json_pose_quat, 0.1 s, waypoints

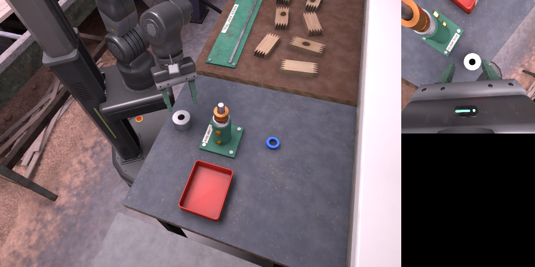R 192 -343 108, 1 -30 -95, -100 -10 2, 64. Camera 182 -814 674, 5 53 -85, 97 -24 -9
{"arm": {"position": [0.192, -0.343, 0.108], "rotation": [0.106, 0.733, -0.663, 0.106], "gripper": 0.064}}

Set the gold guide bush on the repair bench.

{"arm": {"position": [0.233, -0.343, 0.158], "rotation": [0.159, 0.717, -0.660, 0.160]}}
